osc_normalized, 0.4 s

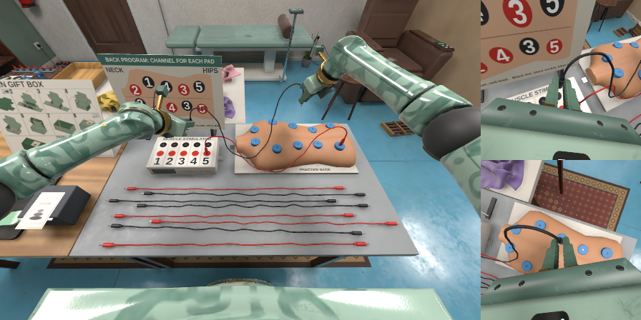R 699 -232 216, 42 18 -89, 51 -86 7, 10. L 613 181 177, 70 -34 -63, -50 -86 -8, 10. Base. Head 0 53. Camera 132 0 593, 61 0 -80, 0 -100 0

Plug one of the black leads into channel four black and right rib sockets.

[0.021, 0.024, -0.369, 0.176, -0.098, -0.109, 0.99, -0.008, 0.000, -0.313, -0.181, -0.123, 0.122, 1.00, 0.000, 0.000, 0.000, 0.000, 0.000]
